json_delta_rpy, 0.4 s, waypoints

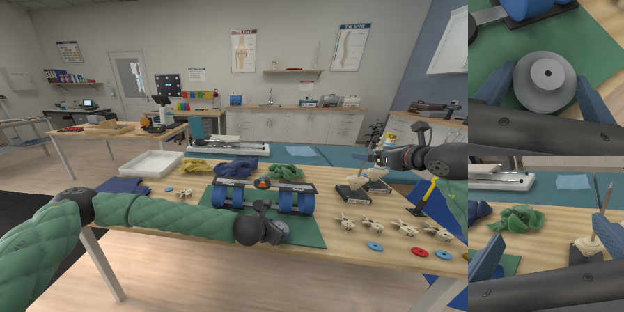R 523 -647 315, 93 -20 -29, -16 -97 17, 110. L 527 -309 33, 33 -75 -57, -91 -40 0, 75. Base. Camera 148 -30 535, 88 -24 -41, -26 -97 0

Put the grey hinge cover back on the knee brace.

{"right": {"position": {"x": -0.3, "y": 0.0, "z": 0.4}, "rotation": {"roll": 0.1, "pitch": 0.1, "yaw": 0.0}}, "left": {"position": {"x": 5.3, "y": 0.2, "z": 66.7}, "rotation": {"roll": 0.1, "pitch": 0.1, "yaw": 1.4}, "grip": 0.65}, "base": {"forward": 0.0, "left": 0.1, "turn_left": 0.0}}
